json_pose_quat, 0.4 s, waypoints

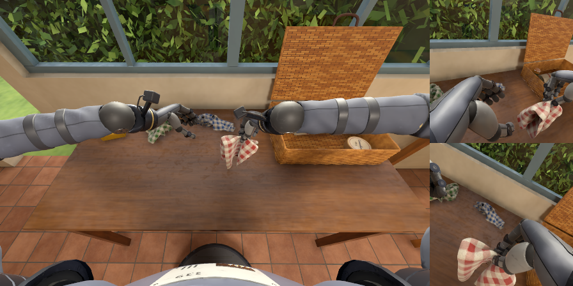R 499 -95 254, 0 25 -97, 100 3 1, 1, tips 14 33 125, 20 49 125, 4 50 125, -12 48 122, -27 49 109. L 495 70 301, -6 -69 -72, -100 9 -1, 50, tips 15 -15 124, 21 -79 126, 4 -80 125, -13 -80 122, -28 -82 109. Base. Head 0 52. Camera 126 0 691, 62 0 -79, 0 -100 0
{"right": {"position": [0.499, -0.095, 0.254], "rotation": [0.087, -0.690, -0.713, -0.091], "gripper": 0.001, "thumb": [0.014, 0.033, 0.125], "index": [0.020, 0.049, 0.125], "middle": [0.004, 0.050, 0.125], "ring": [-0.012, 0.048, 0.122], "little": [-0.027, 0.049, 0.109]}, "left": {"position": [0.495, 0.070, 0.301], "rotation": [0.276, 0.622, -0.686, 0.256], "gripper": 0.050, "thumb": [0.015, -0.015, 0.124], "index": [0.021, -0.079, 0.126], "middle": [0.004, -0.080, 0.125], "ring": [-0.013, -0.080, 0.122], "little": [-0.028, -0.082, 0.109]}, "base": [0.000, 0.000, 0.000], "head": [0.001, 0.907]}

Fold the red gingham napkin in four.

{"right": {"position": [0.497, -0.088, 0.253], "rotation": [0.092, -0.702, -0.700, -0.092], "gripper": 0.000, "thumb": [0.017, 0.052, 0.119], "index": [0.020, 0.039, 0.121], "middle": [0.005, 0.046, 0.123], "ring": [-0.012, 0.047, 0.122], "little": [-0.027, 0.050, 0.109]}, "left": {"position": [0.497, 0.066, 0.302], "rotation": [0.278, 0.624, -0.682, 0.260], "index": [0.021, -0.080, 0.125]}}
